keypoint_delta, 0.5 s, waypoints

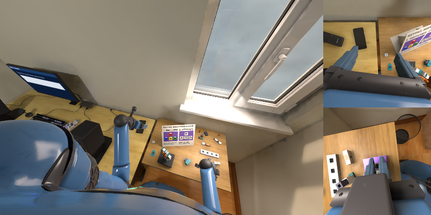R 385 910 138, 53 84 -9, -24 5 -97, 14. L -159 672 422, 25 85 46, 88 1 -48, 94. Base. Camera 1711, 0 76 65, 100 0 0

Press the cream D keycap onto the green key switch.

R500508500500501496502501505 L500500500 B500500500
